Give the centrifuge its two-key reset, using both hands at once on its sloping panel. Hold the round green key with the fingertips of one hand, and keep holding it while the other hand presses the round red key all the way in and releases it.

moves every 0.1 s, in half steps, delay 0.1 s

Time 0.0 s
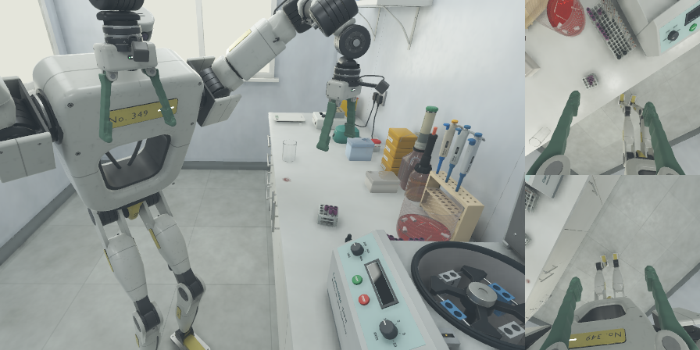C528 R436557399500600500431500427124e375483357 L550580446500600500431500427124e527499515

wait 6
L500500500
hold
R505502497502500499460 L499500496500500500460
R524510488503502493460e492502496 L496502481499502498460
R548518474505504489460e492506489 L494506463498502497460
R571526462508504484460e496512481 L491510445495502496460
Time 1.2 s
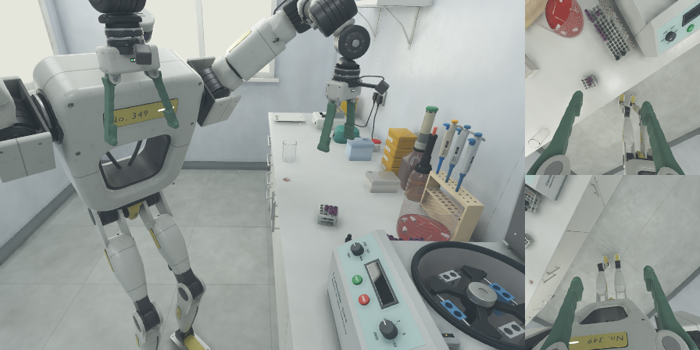C528 R443560396505600503430505428101e374484356 L549580441502600499431500428094e527499512

R590534454511504480460e507526468 L489512429494504495460
R596538449509506479460e517538461 L489514425493504493460
R598538448509506479460 L489514425494502495460
R598536451508506477460 L488512428494502495460
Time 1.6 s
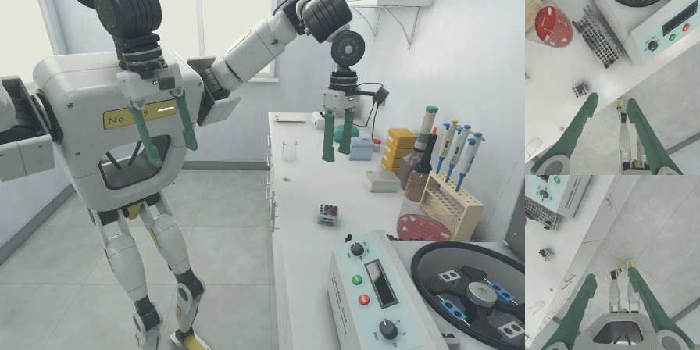C528 R460567386517598509429519432051e378491349 L547583427505600495429500429043e527500502

R596538452507504478460e523538469 L488514428494504495460
R596538452508504480464e517520486 L488514428494504495471
R596538452508504480500e517512496 L489516429494504495500
R597538454509506479500e519514496 L488518428494504495500
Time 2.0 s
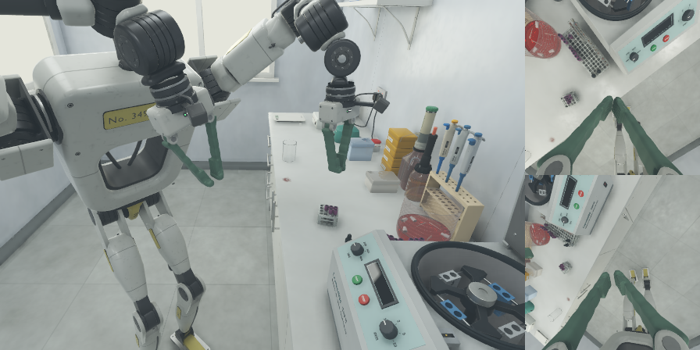C528 R481575376531594514431532435000e384496346 L544586411509599491427500431000e525501490

R597540454509506479500e527520493 L489520429494502495500
R596540452508506480500e533526491 L488518428493502493500
R597542454508506480500e538534491 L489520429493504493500
R597544457508506477500e540542487 L491526431494504495500
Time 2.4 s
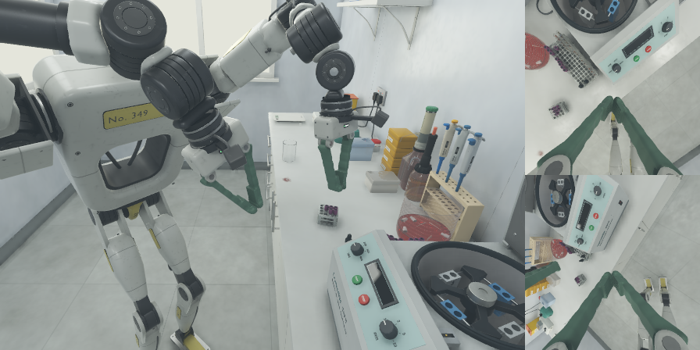C528 R504585365545587519434547442000e392502345 L542591394513598486426501433000e522505479

R597542457510504476500e541548486 L492526430494504495500
R597544457510506476500e543556485 L492528430493504493500
R594550461510506476500e546568482 L493534434493504493500
R597550464510506473500e543574482 L495538437493504493500
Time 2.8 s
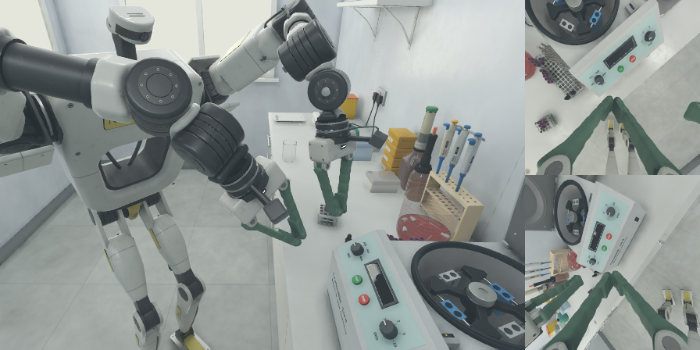C528 R522594357557579523439560447000e402513342 L540597381517597482424501435000e519510467

R593552469512508472500e542582483 L497542441491504491500e501540463
R583552476512508472500e533586481 L500546451491504491500e510546473
R569548483512508472500e525580483 L502546464493504493500e510536483
R548538495510506476500 L502540479494504495500e510524493
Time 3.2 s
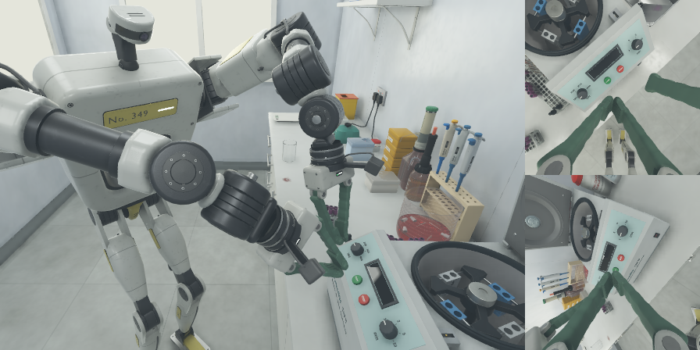C528 R541606351573563526451576457000e410530339 L540608370522595476422502437000e519518460

R528524502507504483500 L502528489495502496500e510516500
R511512502 Le507508503
R502504503502502496500 L500504500
hold
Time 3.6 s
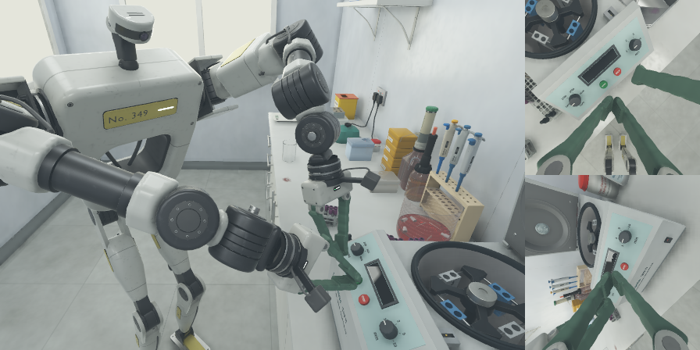C528 R543608352577557526455580460000e411537337 L540610369523594474422502438000e520520460

R500500500
R502502499 L503504498
R504506502 L514522492
R506510505 L524540488
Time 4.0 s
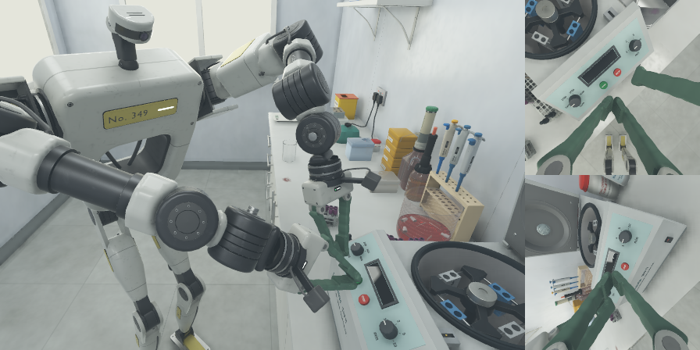C528 R543609352578557526455580460000e411537337 L542612368523594475422502438000e520522459

R511514505 L530548487
R511518505 L528544488
R511520505 L521536492
R511520505 L515524497
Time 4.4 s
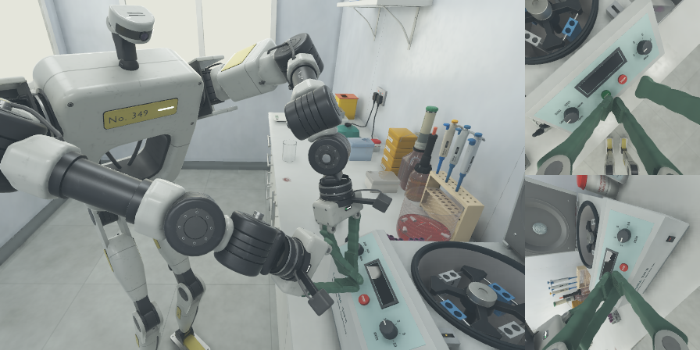C528 R546613353577557526455580460000e413540338 L547622366523594475422502438000e521529456

R512518506 L510516500
R512520506 L508512501e508516501
R511520505 L507510500e510516500
R510518503e514508510 L507510500
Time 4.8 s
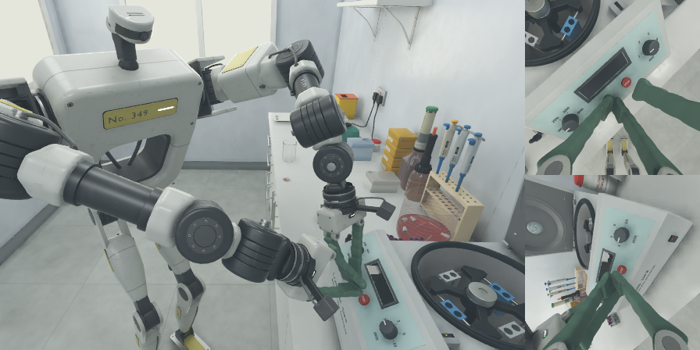C528 R548617354577557527455580460000e416544340 L549625366523594475422502438000e522533456

R511514502 L506508498
R511510502 L506508498
R508522501 L507514500
R510514498 L508516501
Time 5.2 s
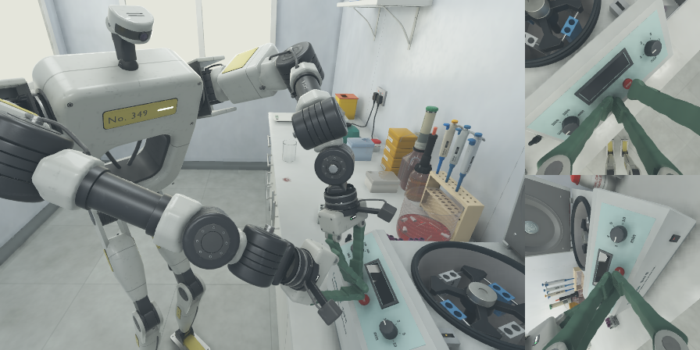C528 R550620355578557526455580460000e419546342 L550625366523594474422502438000e522533456

R510512498
R510512498
R510512498
R509512499
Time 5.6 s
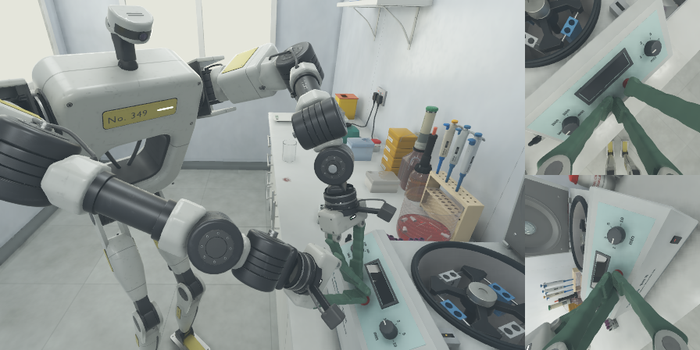C528 R551622354578557526455580460000e420548343 L550625366523594474422502438000e523533456

R509512499 L510516500
R510512498 L510518500
R510512498
R510512498
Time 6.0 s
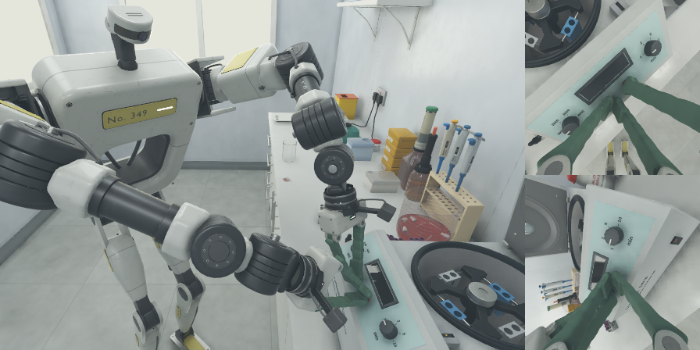C528 R552623355578557526455580460000e421550344 L550625366523594474422502438000e522533456

R510512498 L510518500501500502500
hold
hold
R503500498
